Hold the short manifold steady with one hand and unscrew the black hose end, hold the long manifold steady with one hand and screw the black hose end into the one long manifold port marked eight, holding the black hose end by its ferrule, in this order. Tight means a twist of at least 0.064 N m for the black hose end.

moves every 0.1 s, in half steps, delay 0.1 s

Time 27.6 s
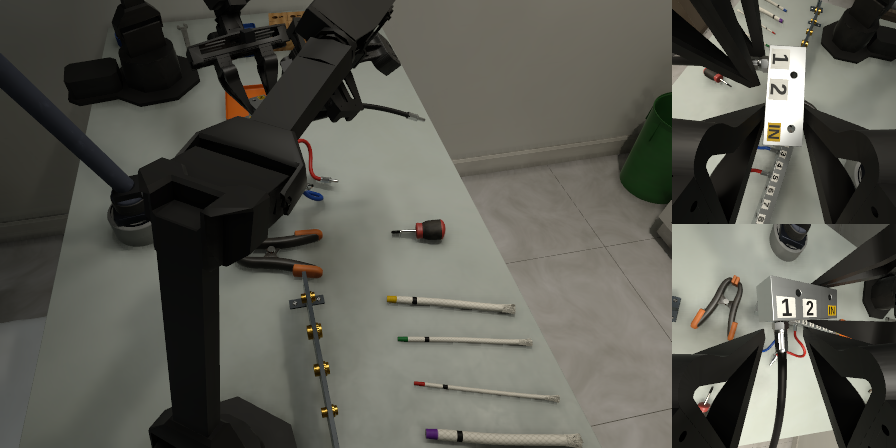C549 R482610395456589504447470579035 L471612397536571440413502450030

R500490496463498472500
hold
hold
hold
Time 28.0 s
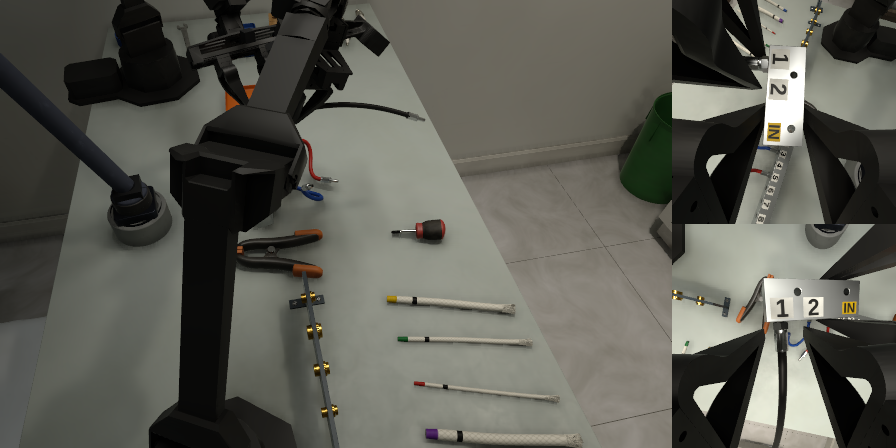C549 R483610394469594483443496582035 L471612397536571440413502450030

hold
hold
R498490500502500498465
hold
hold
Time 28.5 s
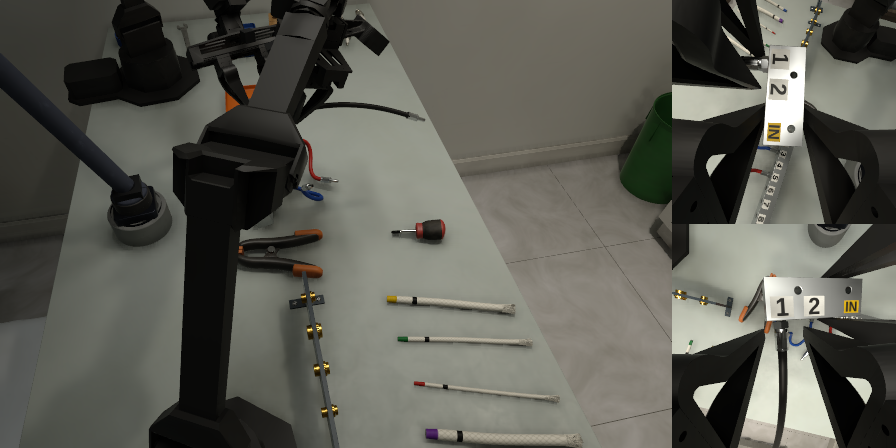C549 R483610394470594483443497582026 L471612397536571440413502450030

hold
hold
hold
hold
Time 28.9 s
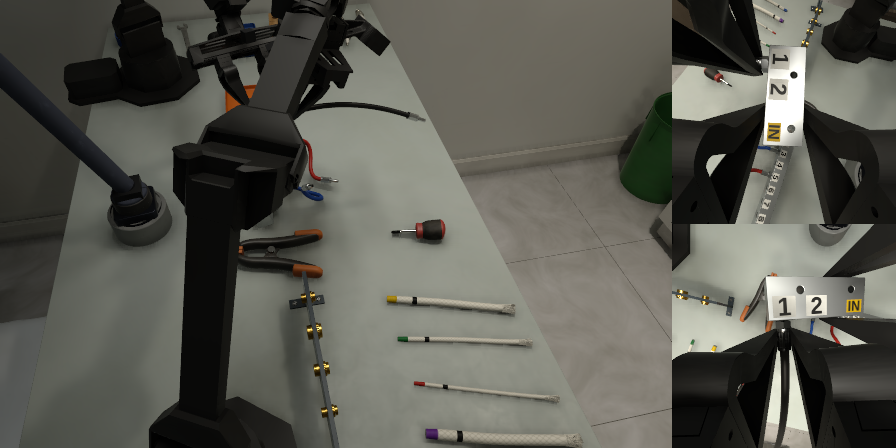C549 R483610394470594482443498582010 L471612398536571440413502450030

hold
R492482501513500506500
R488470499530498516500
R486462500555498530500
R484460502576500543500
R483458504593500551500
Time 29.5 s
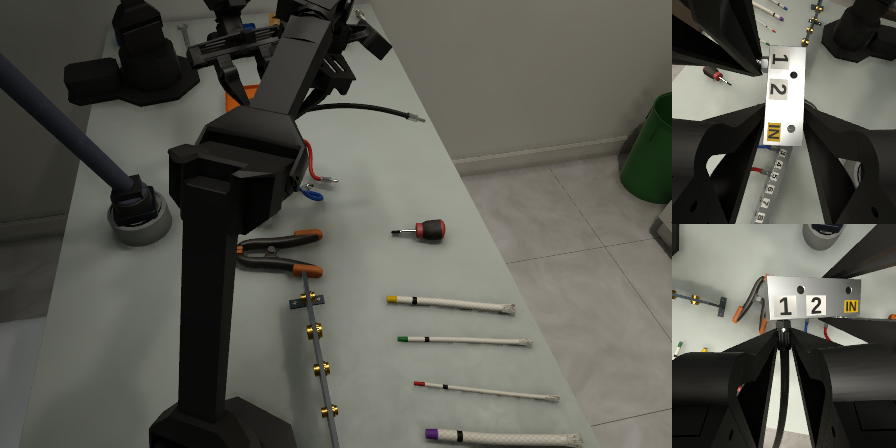C549 R483610394461592494444481581010 L471613398536571440414501450030

R483458506601502554500
R485456506602504556500
R487454507602504556500
R491460507600504558500
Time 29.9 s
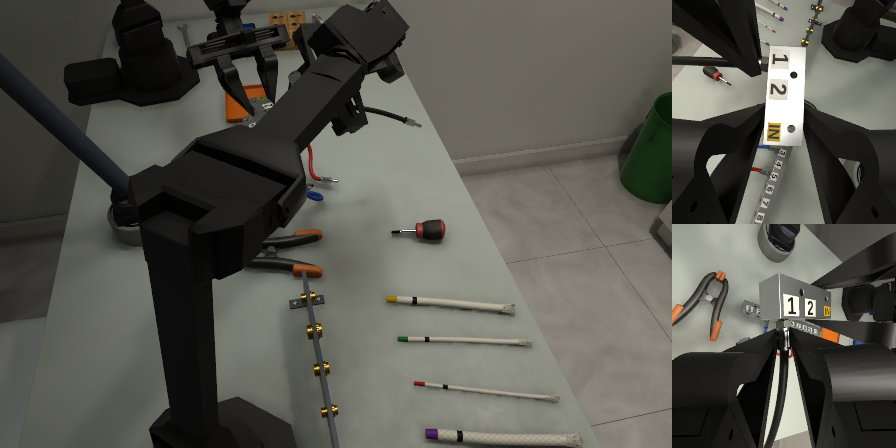C549 R482610396433564538460426554010 L471613398536571440414501450030

R493472505598504561500
R497476506597504563500
R501476506597506563500
R502476504595504563500
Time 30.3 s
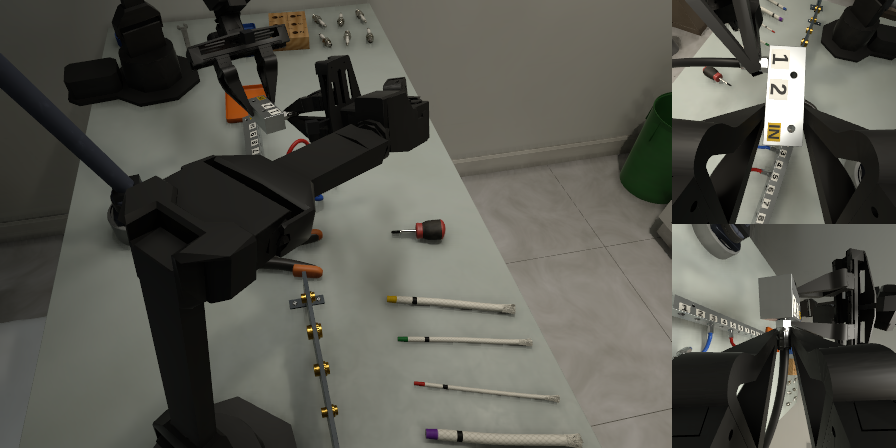C549 R482608396421521558485402514010 L471613397536571440413502450030

R498476504595504563500
R498476502588502556500
R498474502575502547500
R496476502554500534500 L500468498
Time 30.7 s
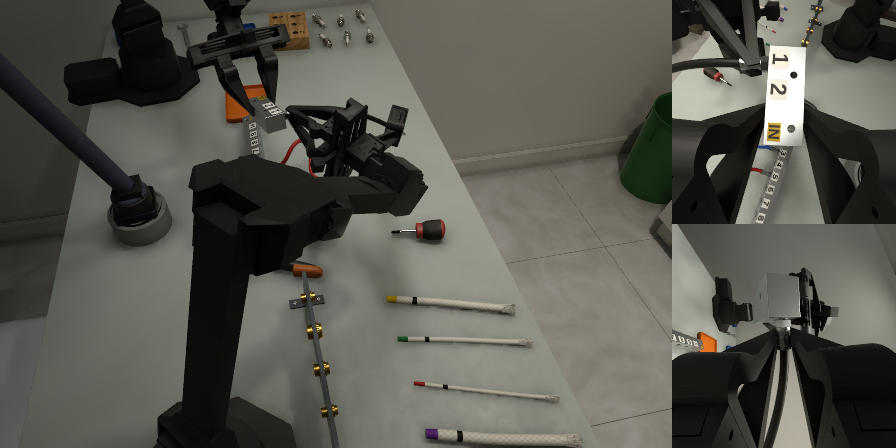C549 R482606396424467556514407465010 L471613398536571440413502450030

R496478504534498522500
R494478503519498510525
hold
hold
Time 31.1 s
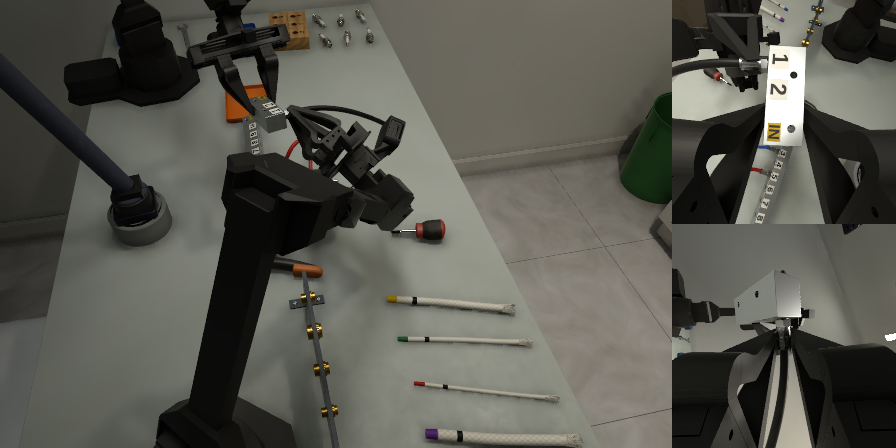C549 R483606396429450550524417450015 L471613398536571440414502450030

hold
R500486500
hold
R500482498497500494500
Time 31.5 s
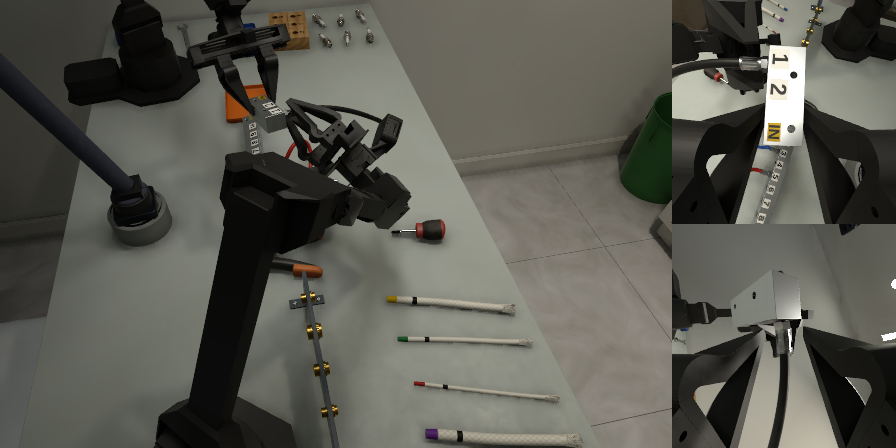C549 R482605397429449549525417450035 L471613398536571440413502450030

R499478494480500484500
R499472494459502467500
R499462494443504451500
R497462494432504442500
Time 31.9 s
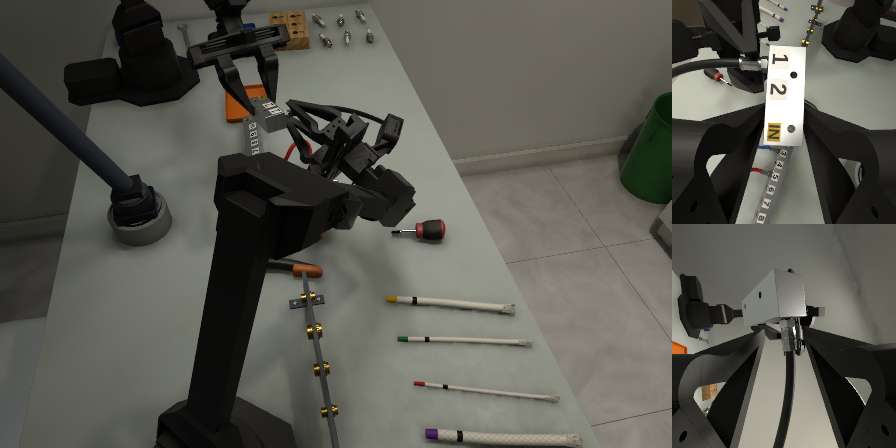C549 R482606397424468557516406469035 L471613398536571440413502450030

R493470495425502437500
R493472495421502435500
R496474496421504433500
R499482494419502434500
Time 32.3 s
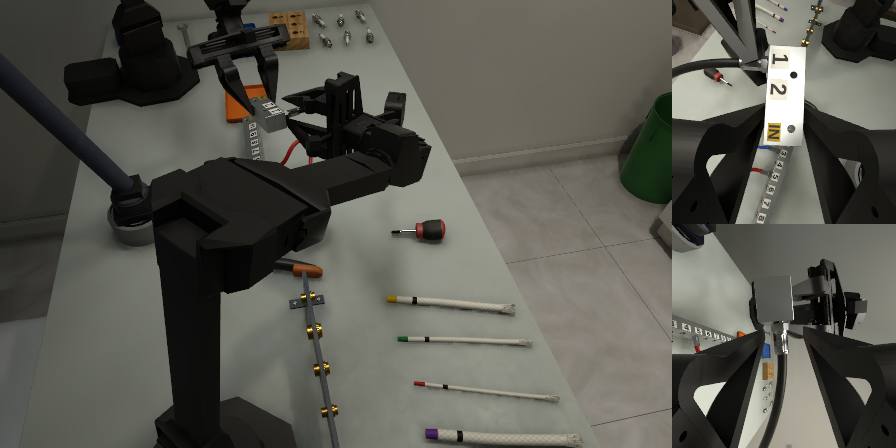C549 R481607397422521558487403518035 L471613398536571440413502450030

R499496494417498436500
R501502492414496438500
R503496492415496436500
R507498493413498436500
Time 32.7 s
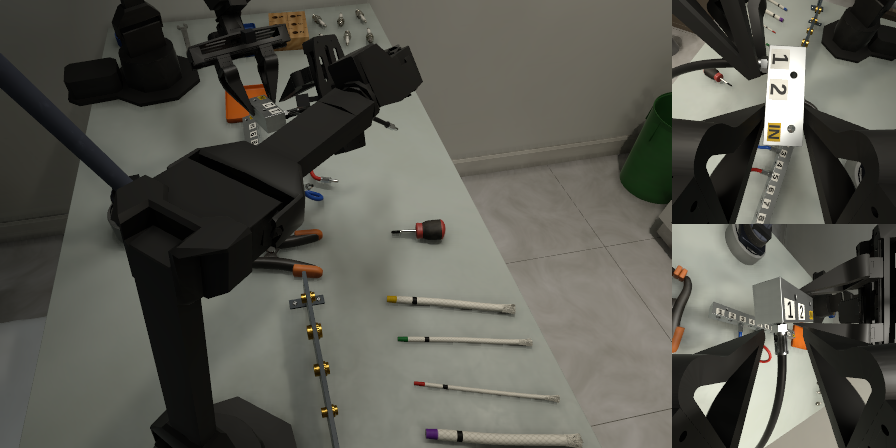C549 R481609396436569534459432560035 L471612398536571440413502450030

R509496493413498436500
R507494493420498441500
R505492493433498450500
R503492494454500465500
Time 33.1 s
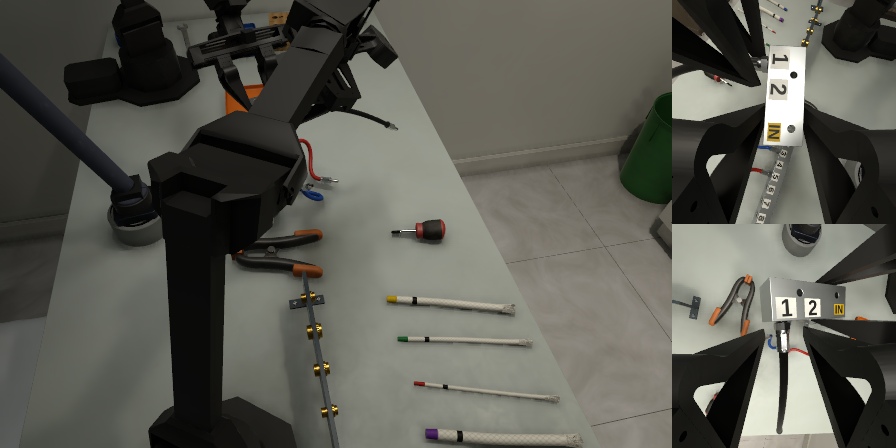C549 R483610394462592496445481581035 L471612398536571440413502450030

R502490496474500479500
hold
R500490500
hold
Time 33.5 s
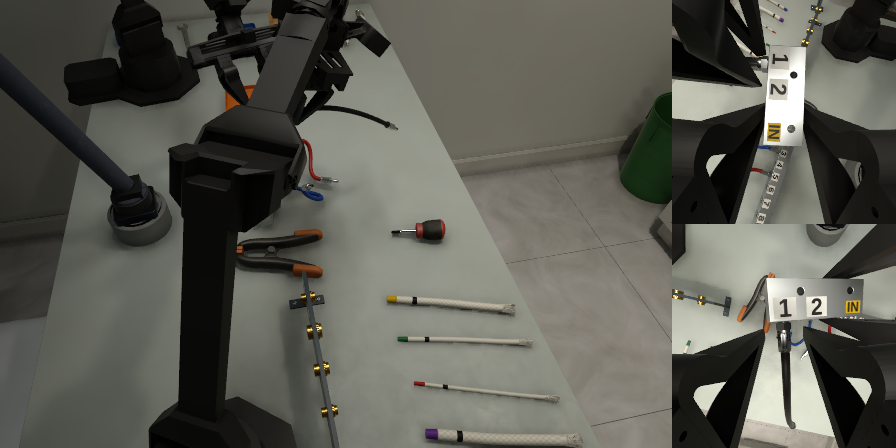C549 R483610394470594484444496583035 L471612398536571440413502450030

hold
R498490502502500498465
hold
hold
hold
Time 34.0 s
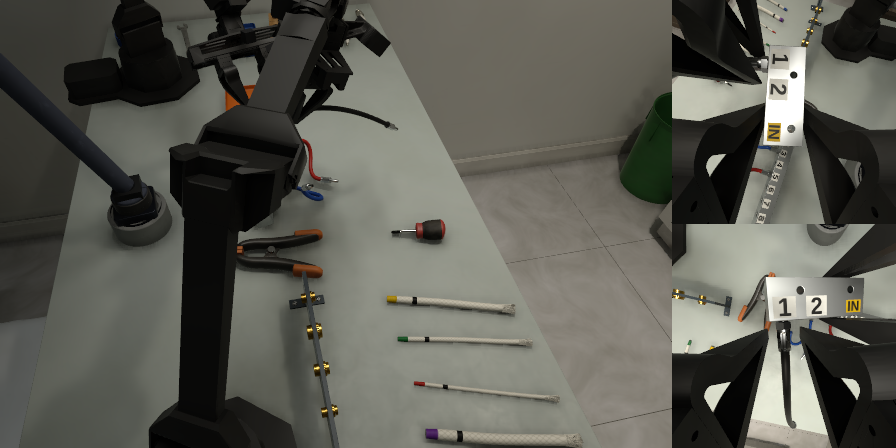C549 R483610394470594484444496583020 L471612398536571440413502450030

hold
hold
R496484500513498506500
R493472495530498516500
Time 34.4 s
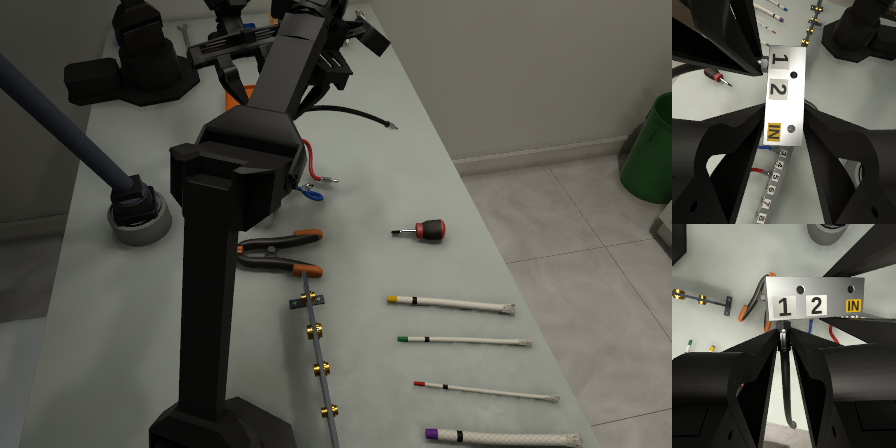C549 R483610394470594484444496583010 L471612398536571440413502450030

R490466497553498528500
R488462499576500541500
R488460503591500549500
R487458505599500554500
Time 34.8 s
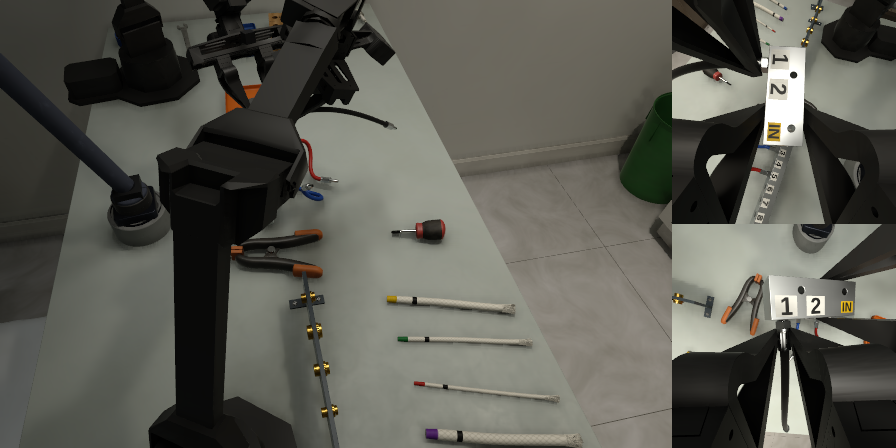C549 R482611394455589506446468578010 L471613398536571440414501450030

R489456507603502554500
R489454507603502554500
R491458507600504556500
R495468506598504559500
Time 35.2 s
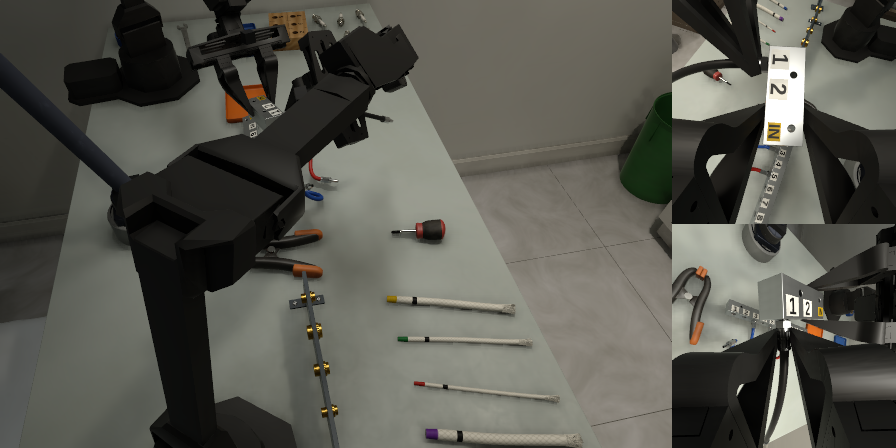C549 R482609396429553547467416544010 L471613398536571440414501450030

R498472504598504561500
R502472504597504563500
R502474504595502563500
R500474504595502563500
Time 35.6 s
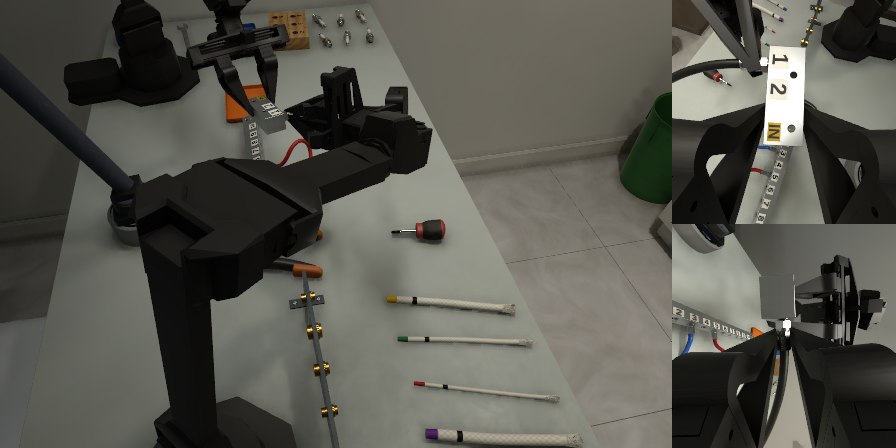C549 R482608396421506560493400501010 L471613397536571440413502450030

R498474504588502556500
R498472504577502547500
R496474504556500535500
R496476504
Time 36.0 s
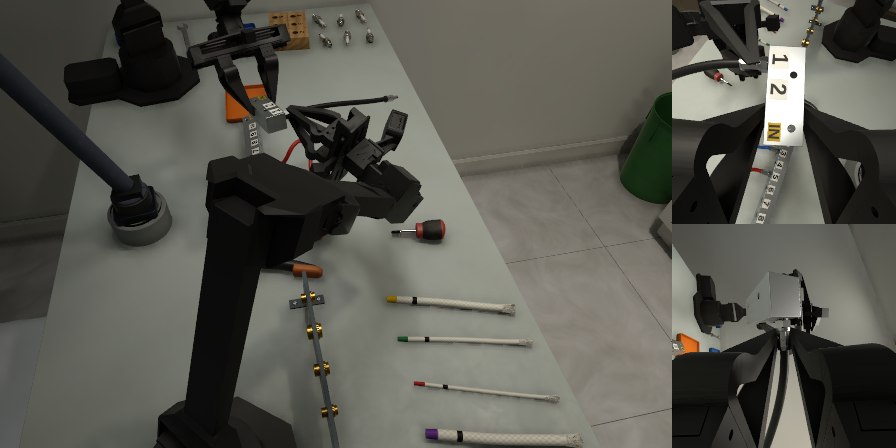C549 R483606396426459554519411458010 L471613398536571440413502450030

R494478503519498510525
hold
hold
hold
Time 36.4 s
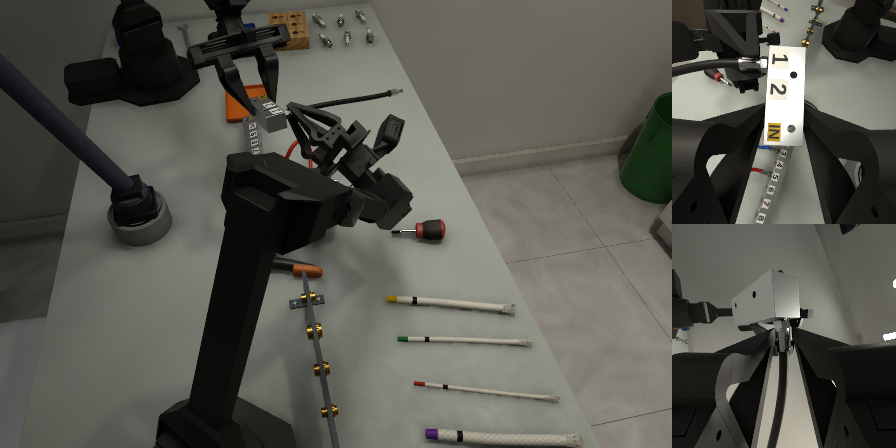C549 R482605397429449549525417450025 L471612398536571440413502450030

hold
hold
R500484498497500494500
R498478496480500482500
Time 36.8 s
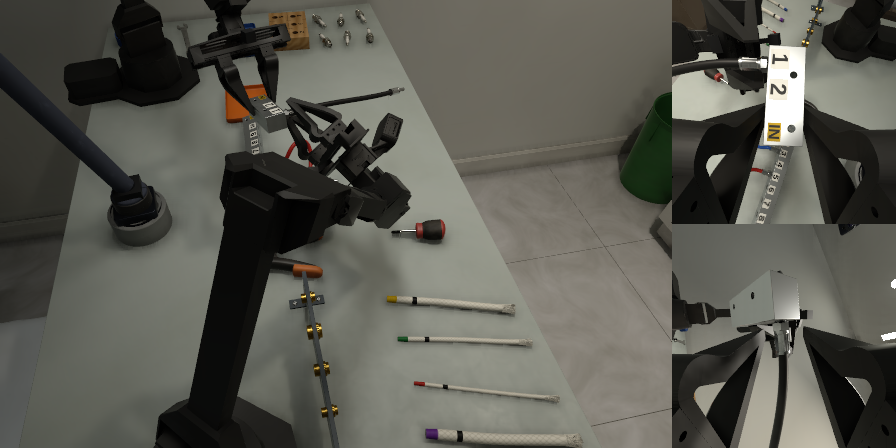C549 R482605397429449549525417450035 L471612398536571440413502450030

R498474496459502467500
R501464494443504451500
R496464496432504442500
R493470495425504437500
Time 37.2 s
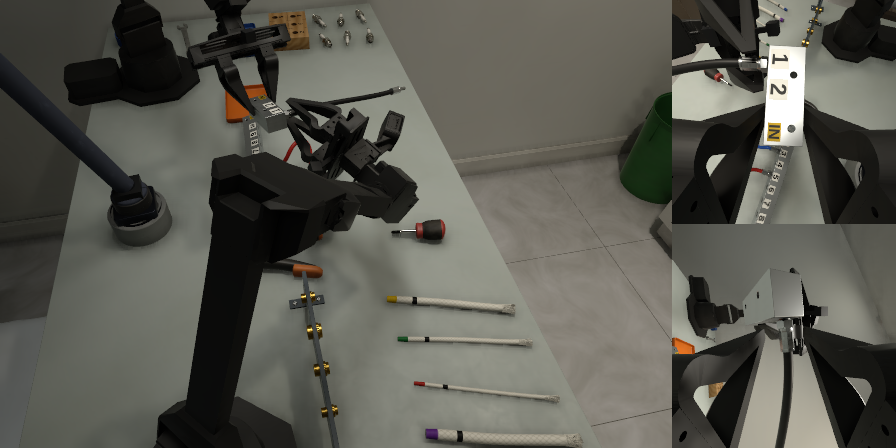C549 R482606397423474558513404475035 L471612398536571440413502450030

R493472495421502435500
R497474494421502433500
R499482494419502434500
R501496494417498436500
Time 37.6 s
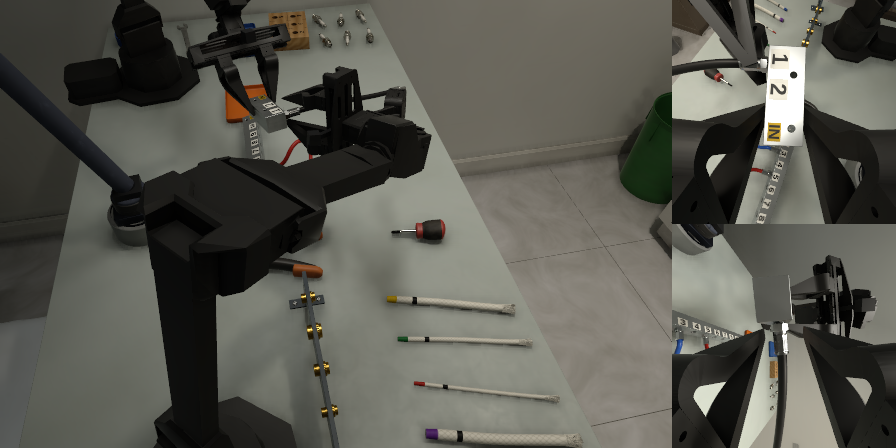C549 R481608397422528556483404524035 L471612398536571440413502450030

R503500494415498436500
R505496493415496436500
R507500493413498436500
R509498493413498436500
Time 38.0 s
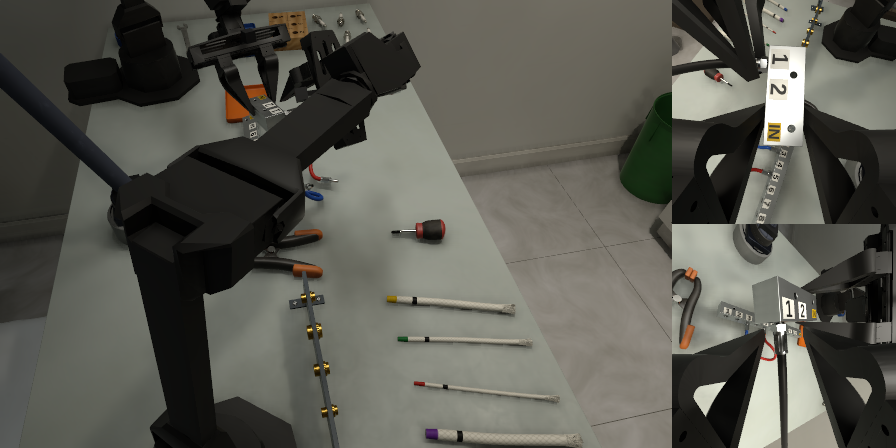C549 R482610396442577525454443568035 L471612398536571440413502450030

R509494493420498441500
R507492495433498450500
R504490496454500465500
R500490498474500479500
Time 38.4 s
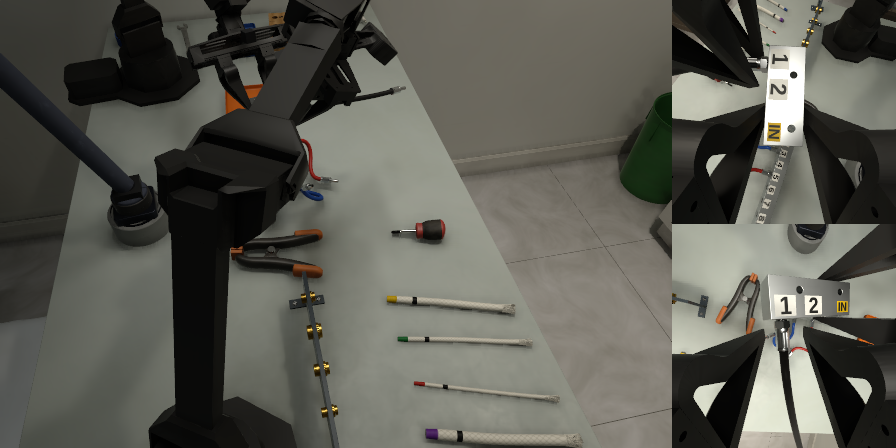C549 R483610395464593492444485582035 L471612398536571440413502450030

hold
hold
hold
R500490500502500498465
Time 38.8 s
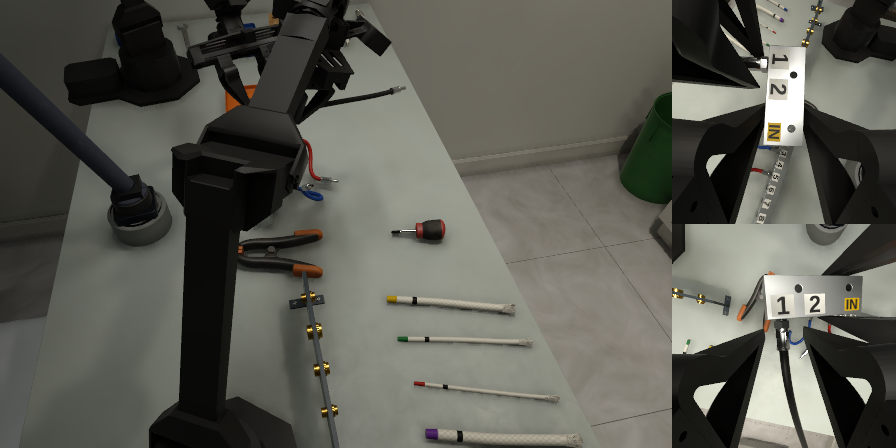C549 R483610394470594484444496583035 L471612398536571440413502450030

hold
R498490500
hold
hold
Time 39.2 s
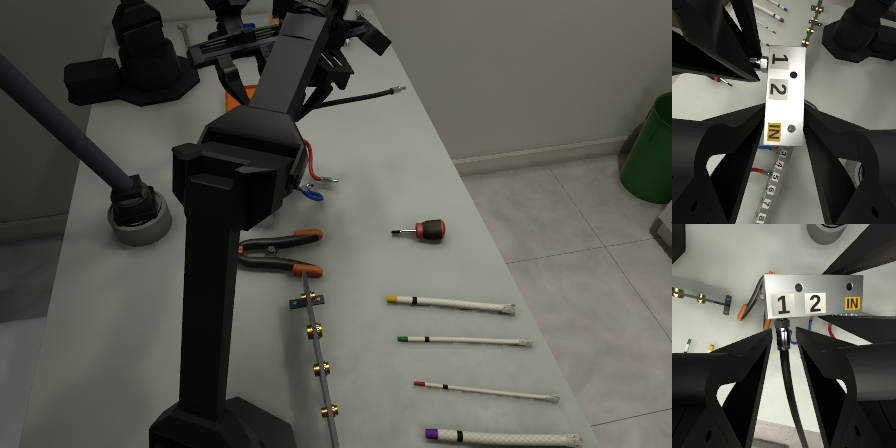C549 R483610394470594484444496583013 L471612398536571440413502450030

hold
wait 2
R494484501513498506500
R490472499530498516500
R488464501555498530500
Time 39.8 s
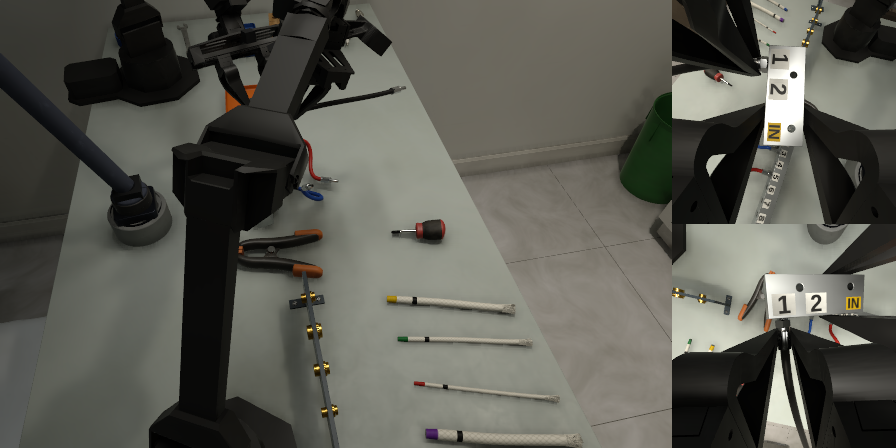C549 R483610394469594485444494582010 L471613398536572440414501450030

R486458502576500541500
R485458504591500551500
R485456506599502554500
R485454506602502556500
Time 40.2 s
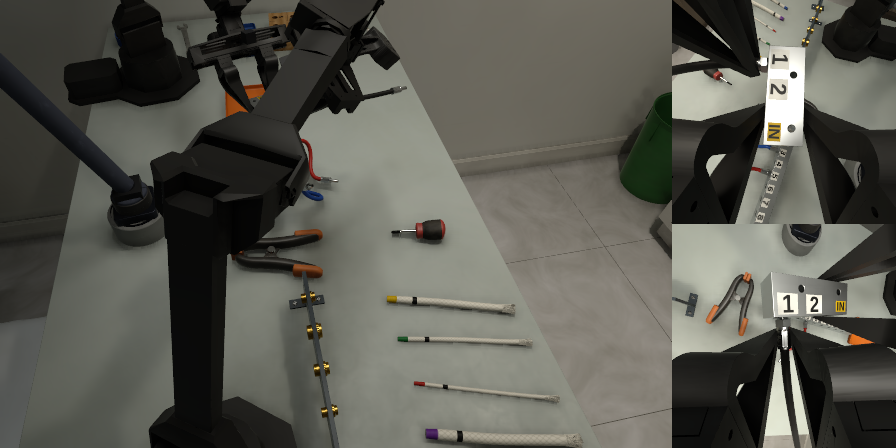C549 R483610395448584515449455573010 L471613398536572440414501450030

R487452507602504556500
R489458507600504558500
R491468505598504561500
R495474506595504563500
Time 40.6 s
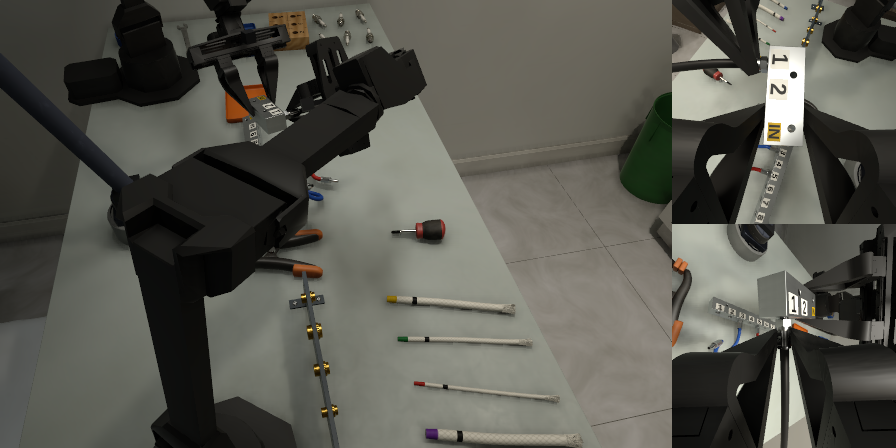C549 R482609396427546550470412538010 L471613398536572440414501450030

R498474504595504563500
R498474504595504563500
R496474504595504563500
R494474501588502556500
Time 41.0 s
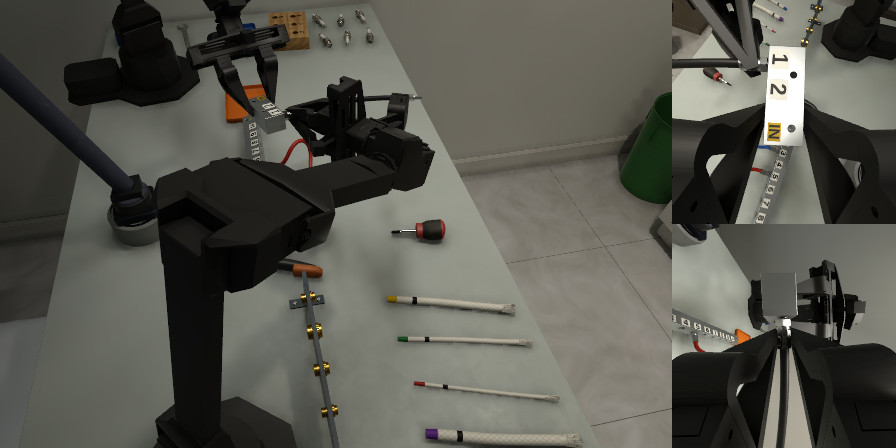C549 R482607396421492560501401488010 L471613398536571440413502450030

R494474501575500547500
R494474503556500535500
hold
R492478503519498510525
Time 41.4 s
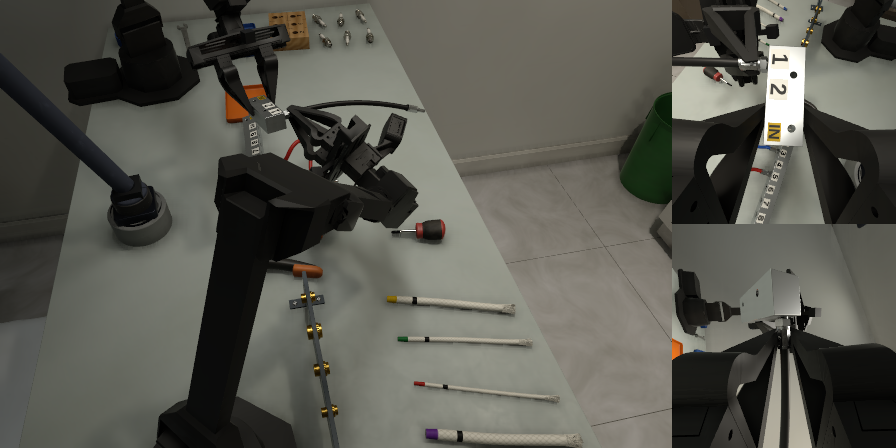C549 R483606396428453551522415453010 L471613398536571440413502450030

hold
hold
hold
hold
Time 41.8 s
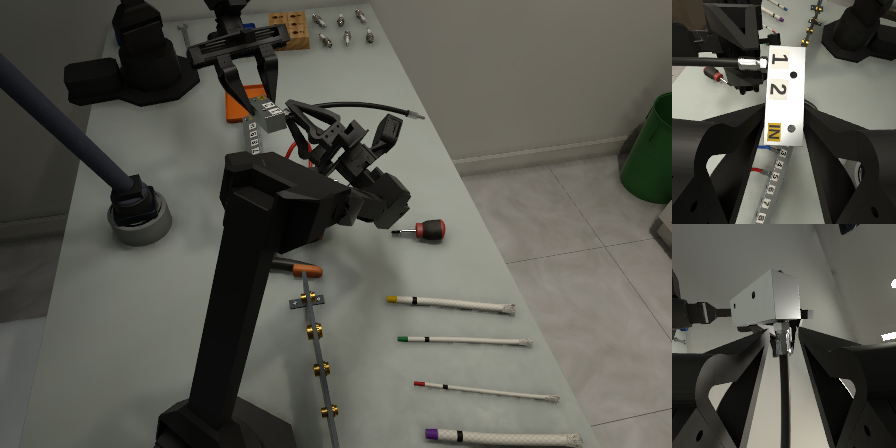C549 R482605397429449549525417450035 L471613398536571440413502450030

hold
R498484498497500494500
R496478496480500482500
R497472494459502467500
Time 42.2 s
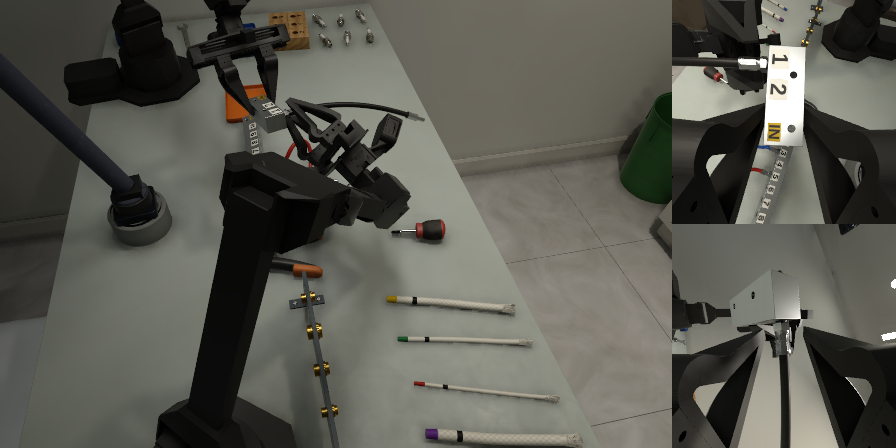C549 R482607397428452551524414454035 L471613398536571440413502450030

R499462494443502451500
R499462494432504442500
R494470495425502437500
R494472497421502435500
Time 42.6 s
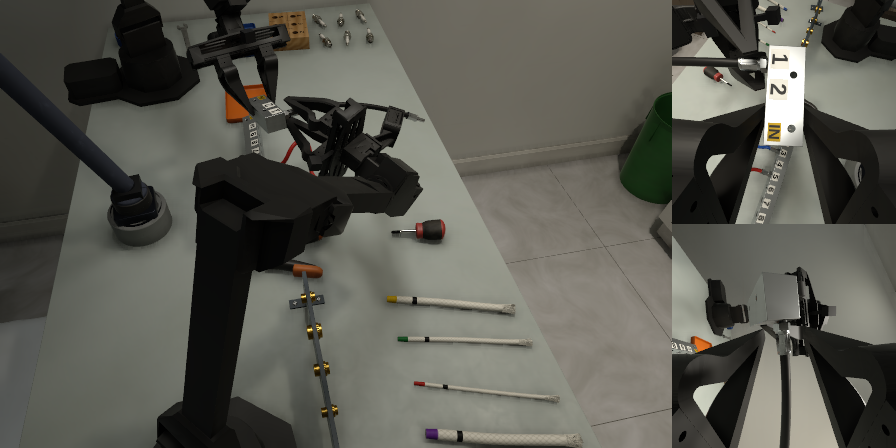C549 R481606397421487560506401486035 L471613398536571440413502450030

R496474496421502433500
R499482494419502432500
R501496494417498436500
R503500494415498436500
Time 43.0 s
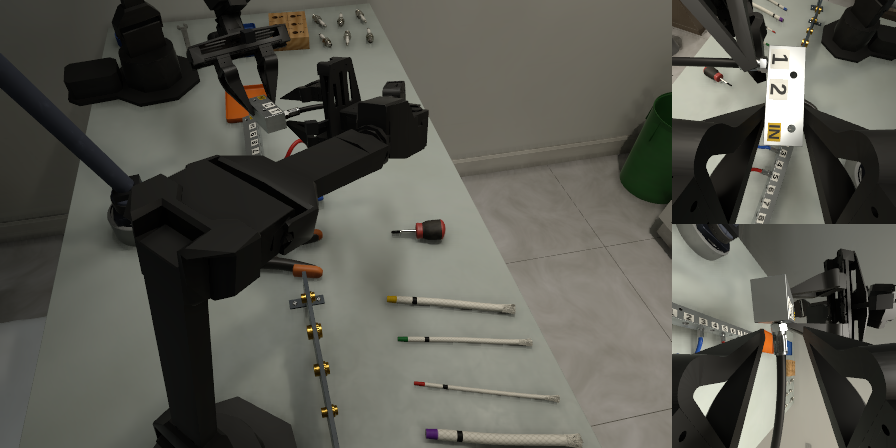C549 R481609397425541552476410536035 L471612398536571440413502450030

R503496492415496436500
R507500493413498436500
R509498493412498438500
R509494493420498443500
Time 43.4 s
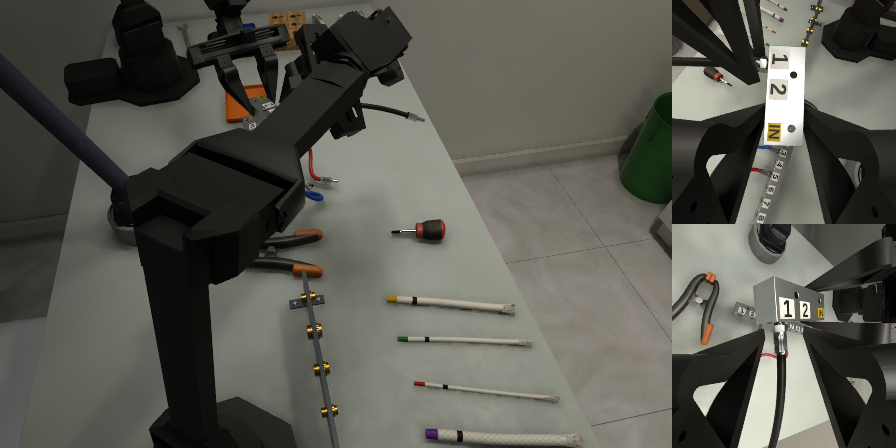C549 R482610395445581520451450572035 L471612398536571440413502450030

R507492493433498450500
R505492494454498465500
R502490496474498479500
R500490498
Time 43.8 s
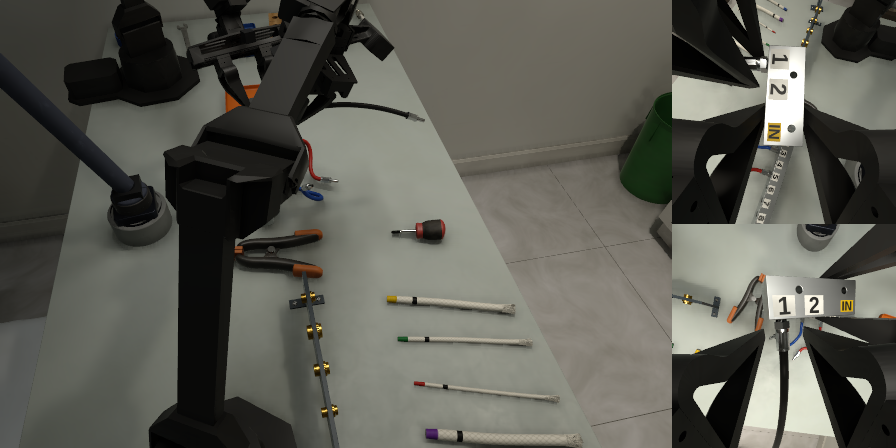C549 R483610394467594487444492582035 L471612398536571440413502450030

hold
hold
R498490502502500498465
hold
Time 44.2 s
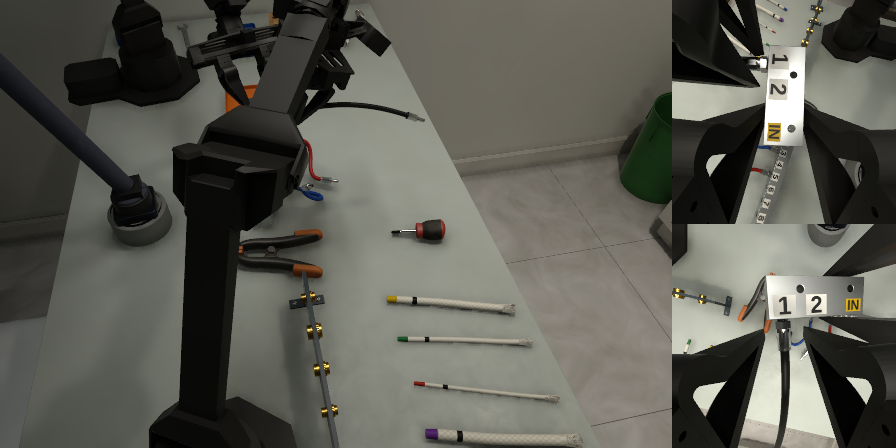C549 R483610394469594483443496582035 L471612398536571440413502450030

hold
hold
hold
hold
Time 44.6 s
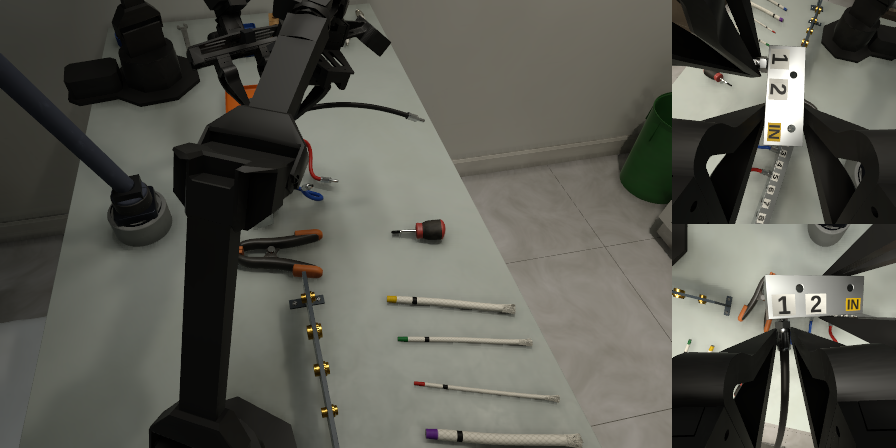C549 R483610394470594483443496582010 L471612398536571440413502450030

R494482499513500506500
R490470499530498516500
R488464501555500530500
R486460502576500541500
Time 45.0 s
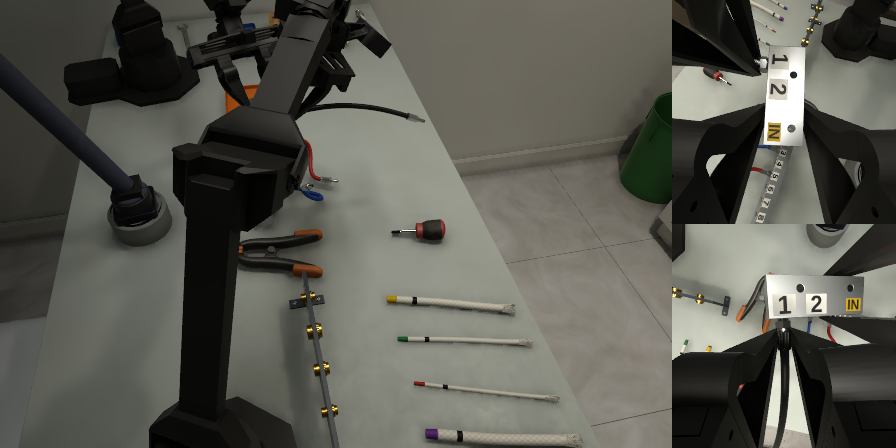C549 R483610394465593488443489581010 L471613398536572440413501450030

R485458504591500551500
R485456506599502554500
R485454506602502556500
R487452505602504556500
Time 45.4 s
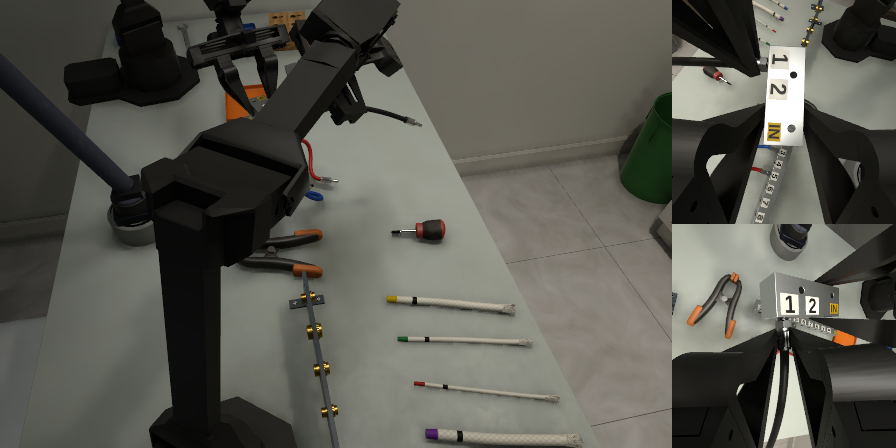C549 R482610395441577525453442567010 L471613398536572440414501450030

R489458505602504558500
R493468505598504561500
R495472506596506561500
R500474504596506561500
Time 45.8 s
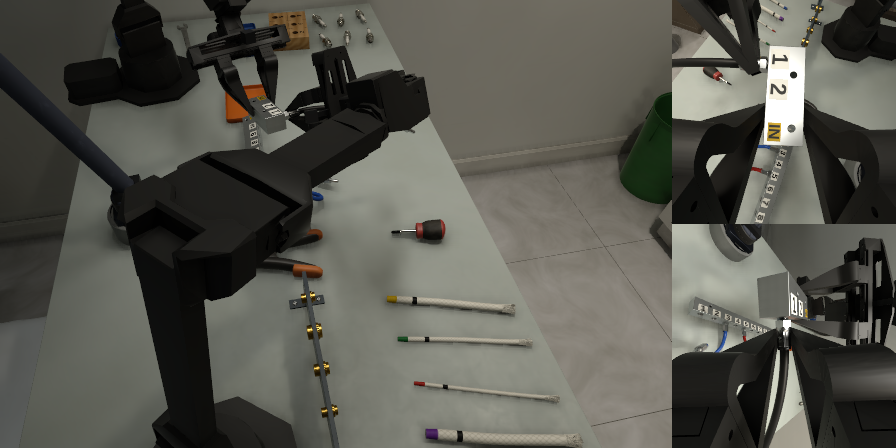C549 R482609396423534554478406526010 L471613398536571440413502450030

R500474504595504563500
R496474504595502563500
R496472504588502556500
R496470504575502549500
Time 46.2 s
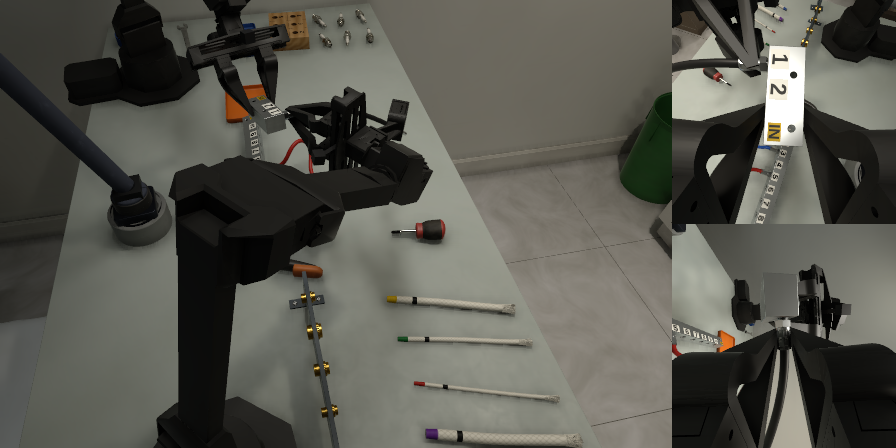C549 R482607396422479559508403476010 L471613398536571440413502450030

R496472504556500535500
hold
R492478503519498510525
hold
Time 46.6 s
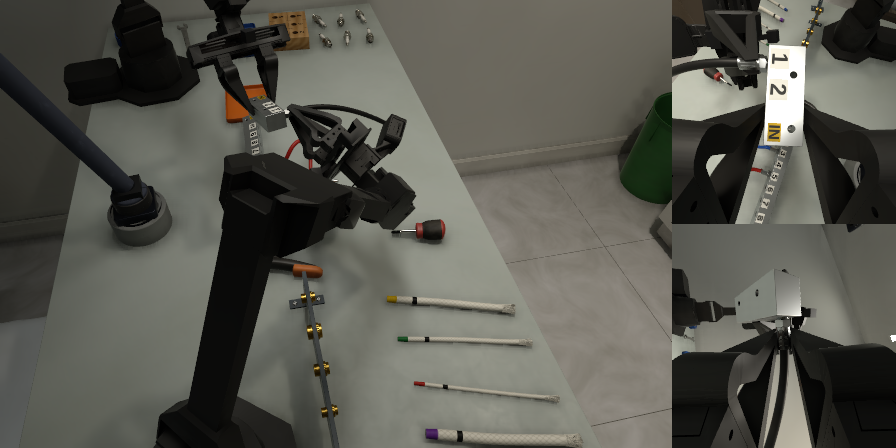C549 R483606396429451550523416451010 L471612398536571440414501450030

hold
hold
hold
hold
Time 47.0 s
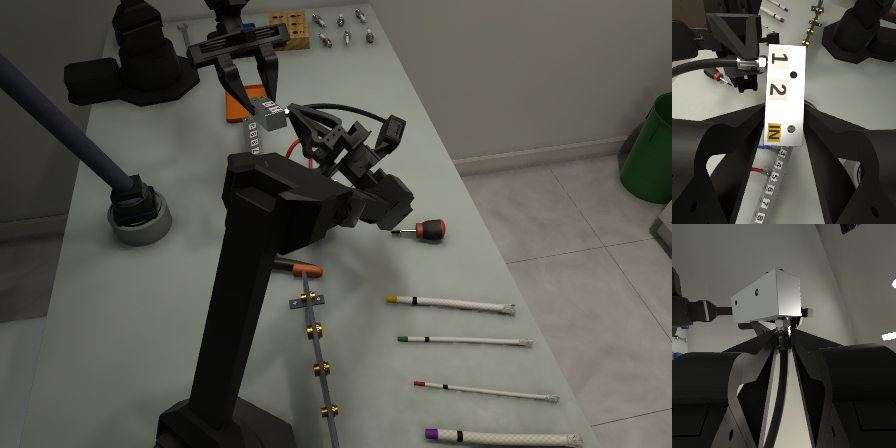C549 R483605397430449550525417450016 L471612398536571440413502450030

hold
R500484500
hold
hold
R498482498497500494500
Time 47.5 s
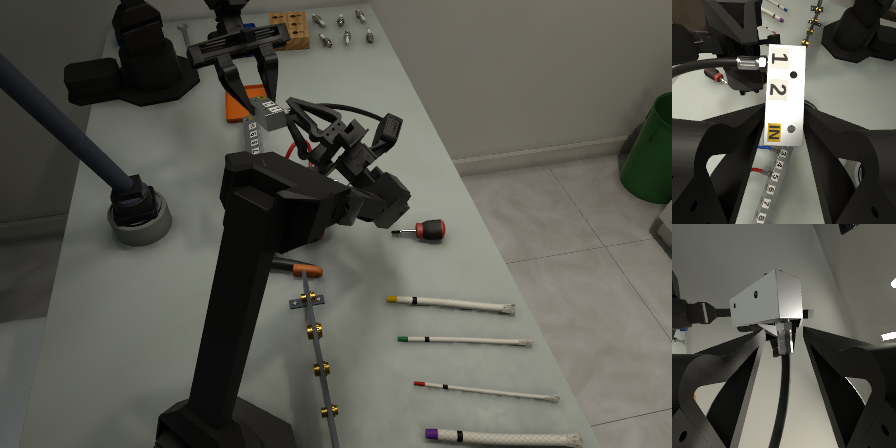C549 R482605397429449549525417450035 L471612398536571440413502450030

R499476494480500482500
R499470494459502467500
R499460494443504451500
R496462496432504442500
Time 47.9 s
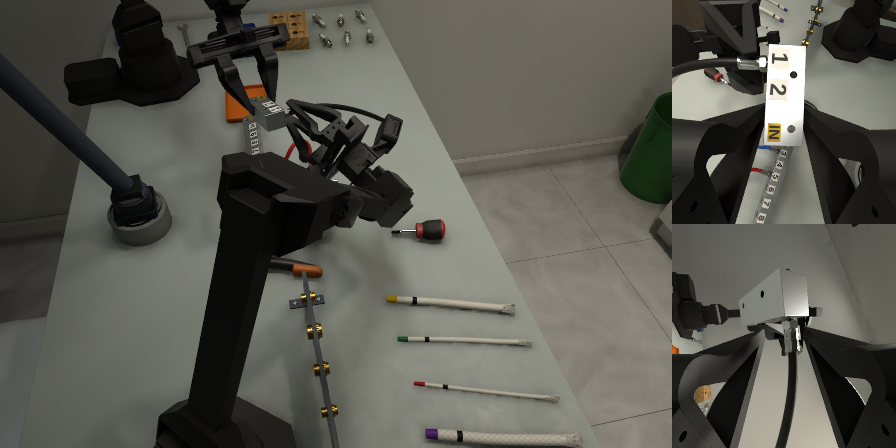C549 R482606397425463555519408465035 L471612398536571440413502450030

R492470497425502437500
R492474497421502435500
R496474496421502433500
R499482494419502432500
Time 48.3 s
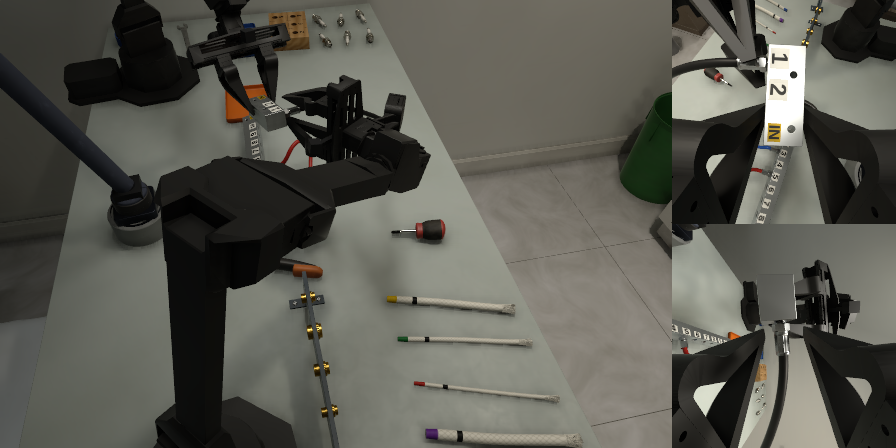C549 R481607397421514559491401512035 L471612398536571440413502450030

R501494492417498436500
R503500490415498436500
R505496491415496436500
R507500493413496436500
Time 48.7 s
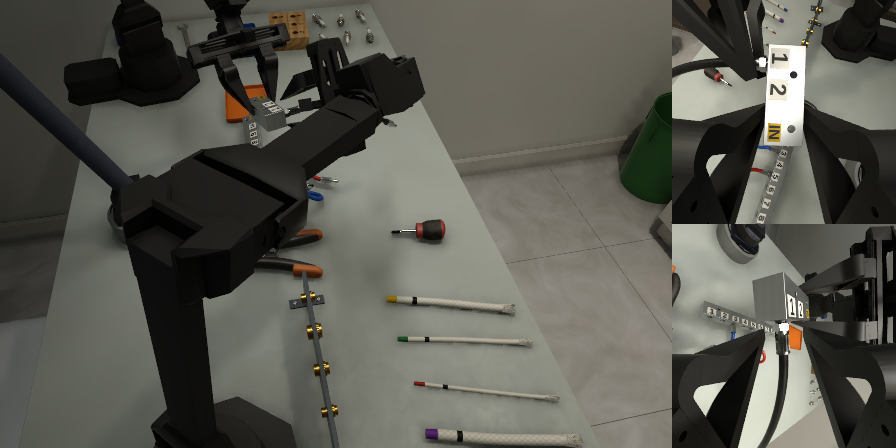C549 R481609396433564538462427556035 L471612398536571440413502450030

R509500493413498436500
R509496493420498441500
R507492493433500450500
R505492494454500465500
